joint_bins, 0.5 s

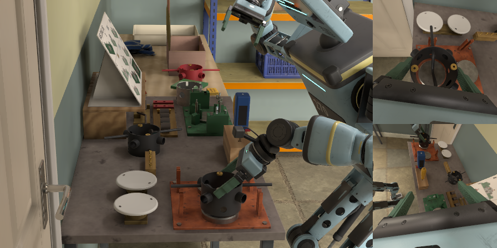R joints 65 81 23 134 -54 85 -25, 325 -281 1171, 45 61 -64, 89 -24 40, 110. L joints 124 76 -98 124 -117 47 36, 543 305 925, 65 -26 -71, -38 -92 -1, 106. Torso joints 361. Camera 950 1637 1630, -21 -91 -37, -98 22 2

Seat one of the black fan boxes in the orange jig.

128 128 128 128 128 128 128 255 121 126 126 128 117 123 133 216 128
